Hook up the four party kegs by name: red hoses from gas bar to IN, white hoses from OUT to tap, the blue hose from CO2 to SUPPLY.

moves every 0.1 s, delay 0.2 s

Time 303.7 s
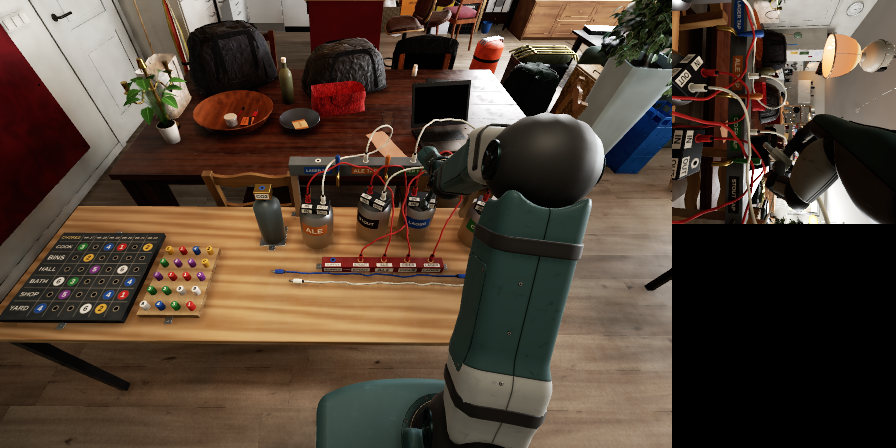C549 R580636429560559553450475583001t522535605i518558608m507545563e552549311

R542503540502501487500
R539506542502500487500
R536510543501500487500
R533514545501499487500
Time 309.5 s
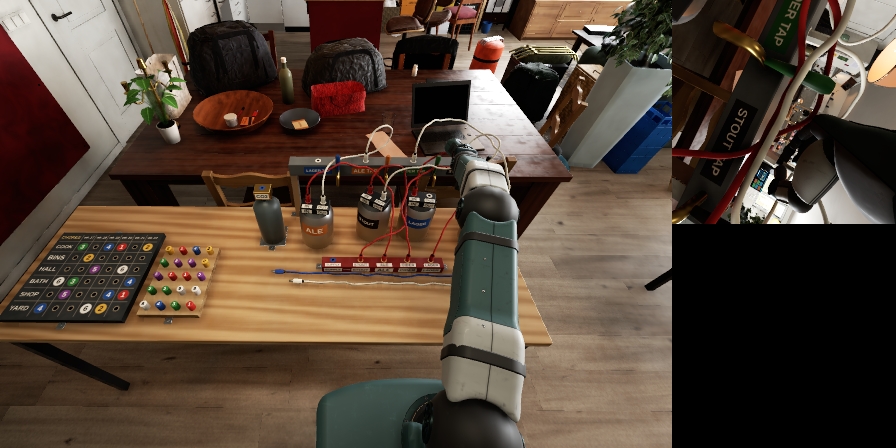C549 R613655468577536552444499583000t517534606i519551607m506544573e567598340

R501528500m500500497
R501528499m500500497
R500523498m500500497
R500516498i506476481m500500497
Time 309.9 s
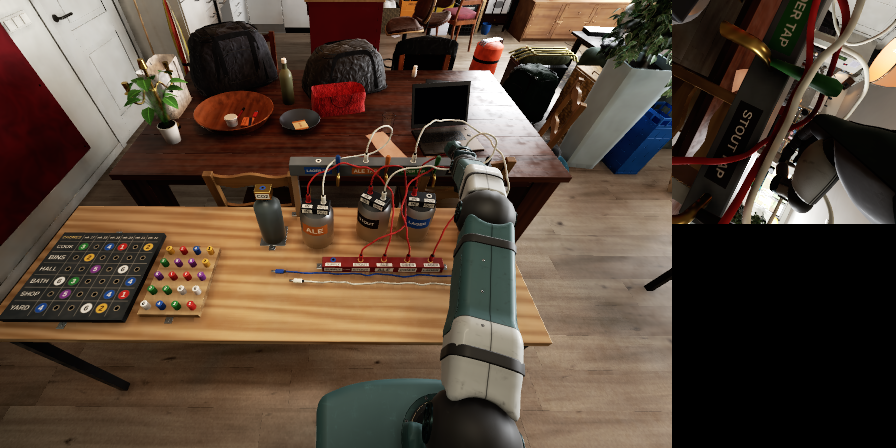C549 R614657469577535553444498583000t517536605i519552607m506544570e567602341

R500510499m500500497
R500508499m500500497
hold
Rm500501498
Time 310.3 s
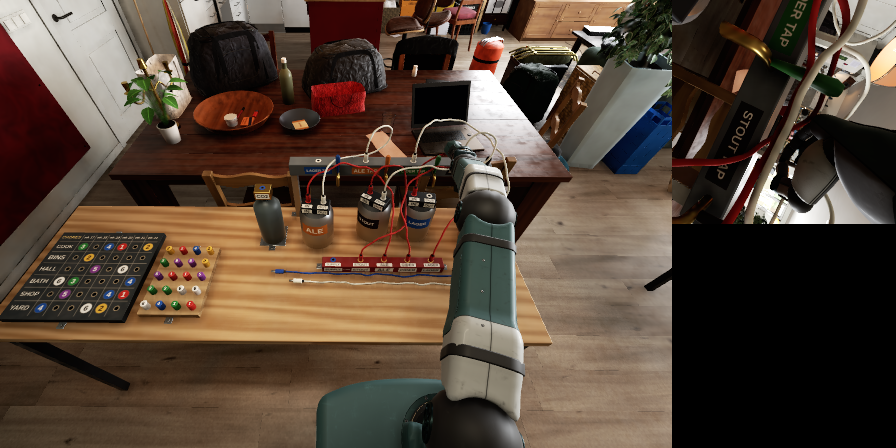C549 R613657468577537552444499583000t517536605i519552607m506544565e567600340

hold
R500508499m500501499
R500503499t503517490i504484488m500500502
R499498499t501503499i500501497m500499505
R495494496499500501500t500492501i498514500m500499508
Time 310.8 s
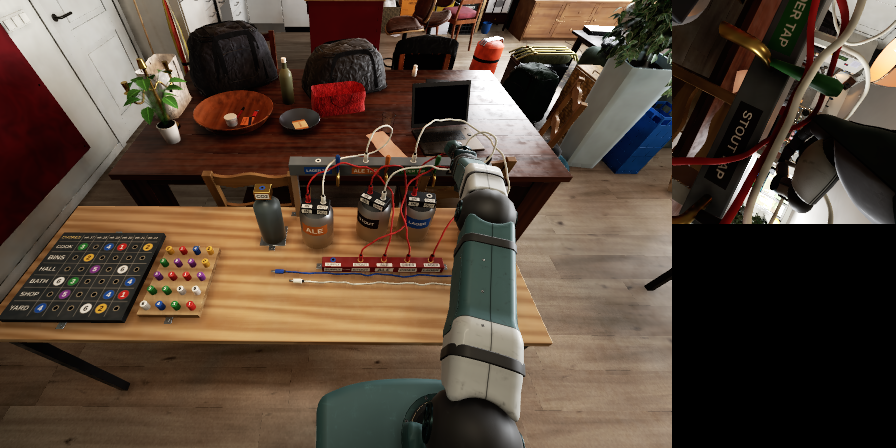C549 R613656468577537552444499583000t517536605i519552607m506545564e567600340

R489489492499499502500t500491501i498516500m500499504
R482481480499499502500t500489502i498514501m500500502
R479476469499499502500t500495501i499505501m500500502
R480473460t500498500m500500504
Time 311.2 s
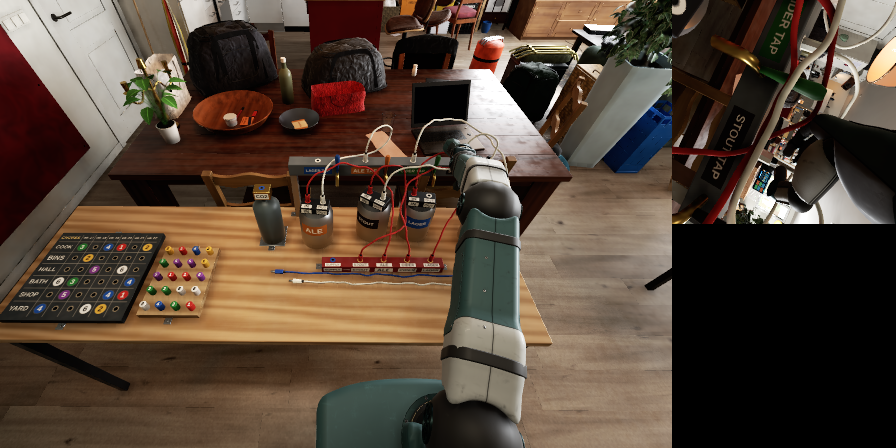C549 R609653464576539552443499582013t517528606i517567607m506544570e565590337

R482473455500499500500
R483477451499500500500
R483482449498500502500
R484489447497501504500
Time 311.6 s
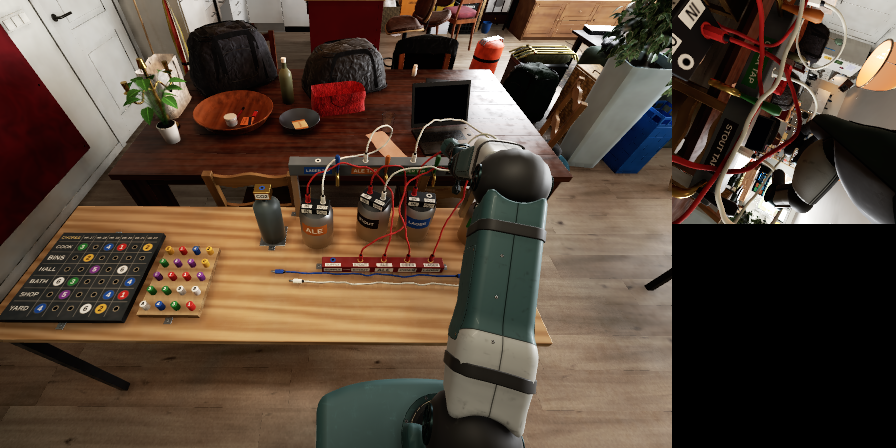C549 R601642446575540553442499582015t517526606i517568608m506544574e561566326

R485495446497502506500
R485500446496502506500
R485503446496502507500
R485504446495503507500
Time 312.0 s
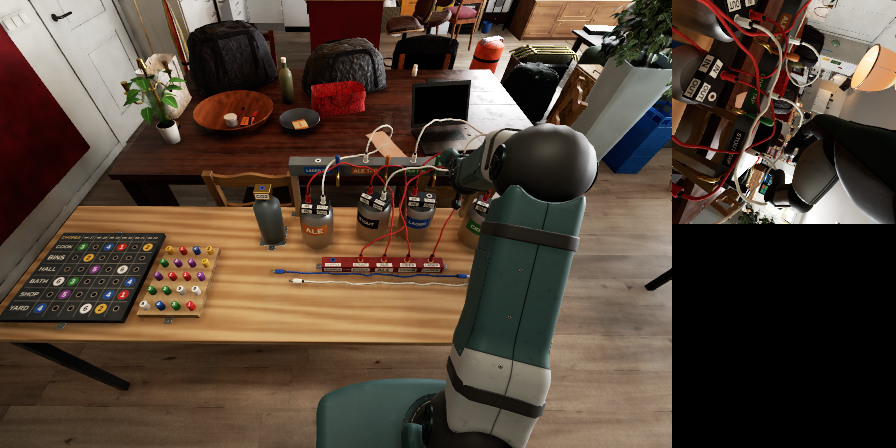C549 R592640421572548550444499583015t517526606i517568608m506544574e557551313

R486504447496503507500
R488508447496504508500
R492514448495505509500
R501523454495507509500
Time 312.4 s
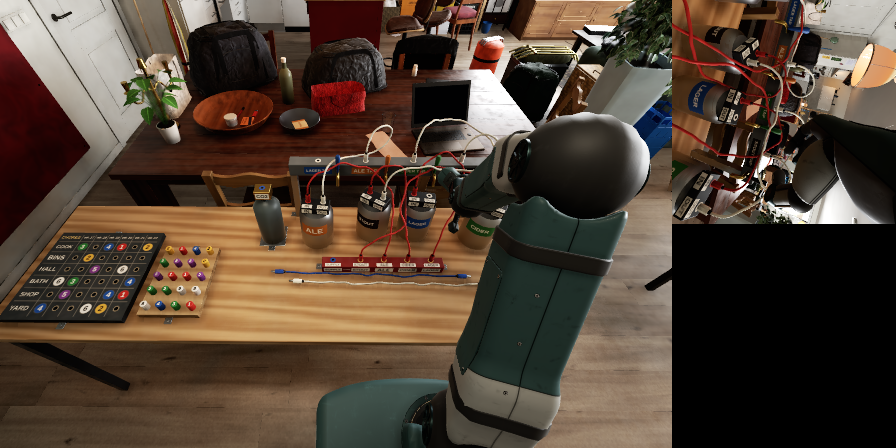C549 R587642402569557545447497585015t517526606i517568608m506544574e553542300

R511533462495509509500
R521542474496510509500
R528545486497511508500
R532546494498511507500
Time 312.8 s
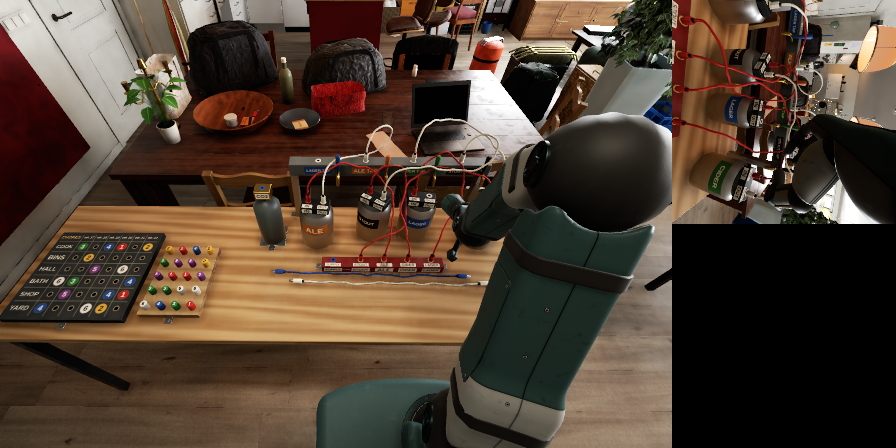C549 R591657385565569531460496591015t517526606i517568608m506544574e556542300

R533546497498511507500
R533547498498511507500
R533546498499510506500
R533546499499510506500
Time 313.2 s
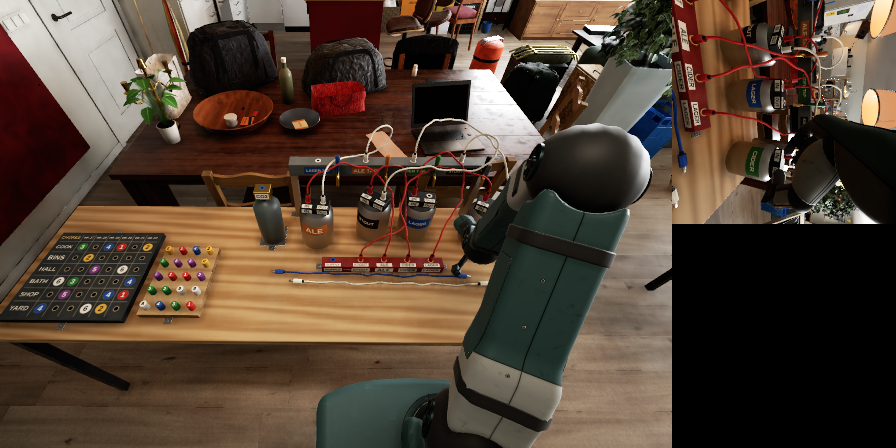C549 R604677383562576519475496597015t517526606i517568608m506544574e566553312

R533546499499510506500
R533546499499510506500
R532546498500510506500
R532545498500510506500
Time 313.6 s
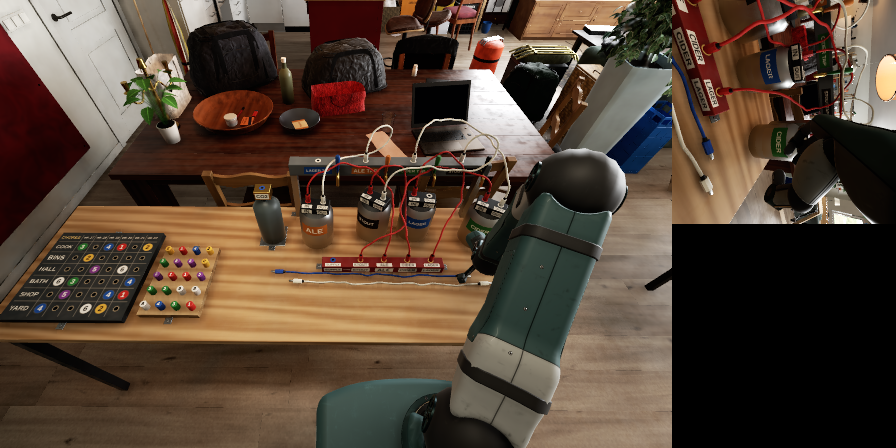C549 R616694382557581511488495599015t517526606i517568608m506544574e577568321

R530545498500509506500
R524543499500507505500
R518540499500506503500
R511537499500504502500
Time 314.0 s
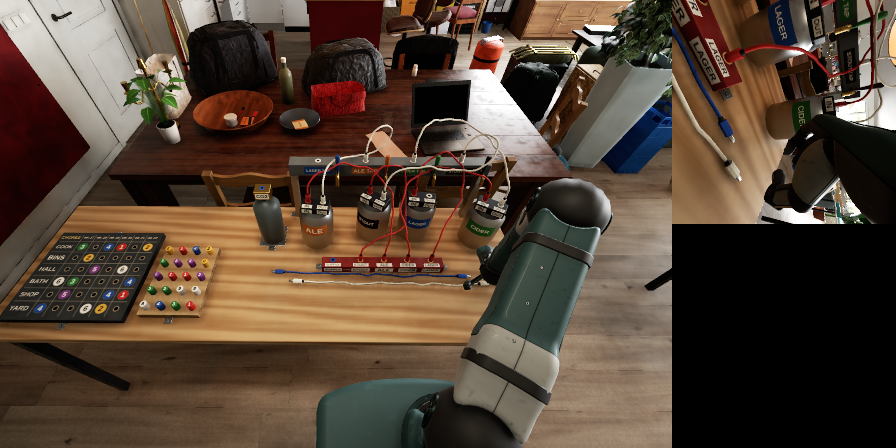C549 R628713381551586503502495600015t517526606i517568608m506544574e587585325

R506533499
R502526499500501501500
R500519500
R500511500
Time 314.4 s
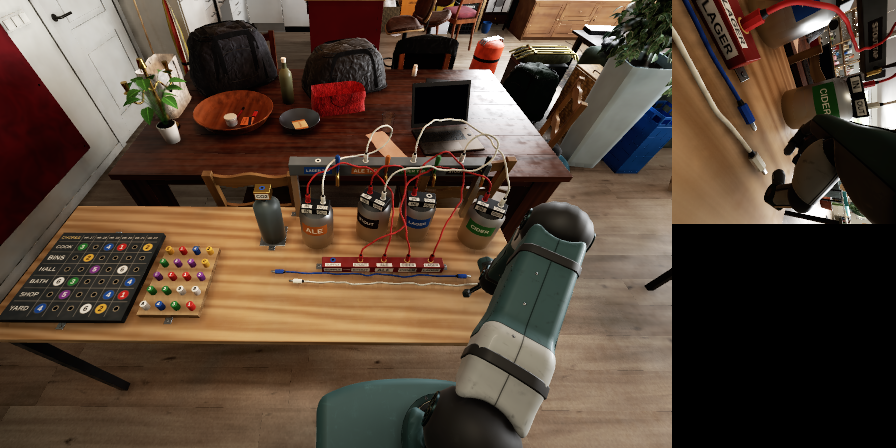C549 R631727381549587501506496600015t517526606i517568608m506544574e590597328

hold
hold
hold
R496507499500499499500t500502499i500498499
R493515499500498499500t500507498i501493497m500500498
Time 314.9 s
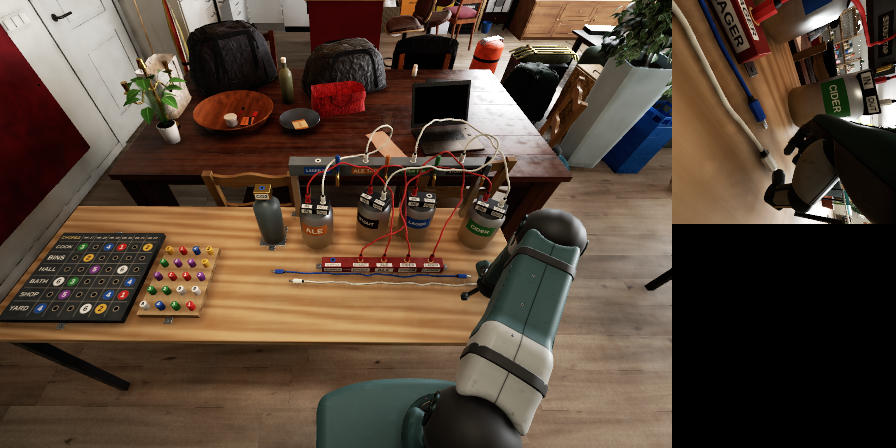C549 R631730381549587501506496600015t517526606i517568608m506544574e591600328

R494518499t500503499i500497498m499500500
R497515500t501507498i501493498m500500498
R499508500t500497501i499503501m500500501
R500503500i499503502
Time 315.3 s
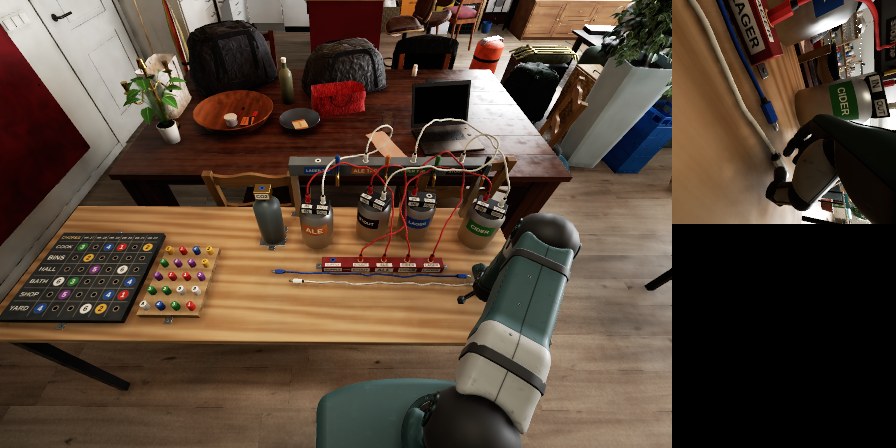C549 R629736381550587502504496600008t517530605i518564606m506543573e590606329

Rm500500502
Ri500501501
Rt501503501i501495500
hold
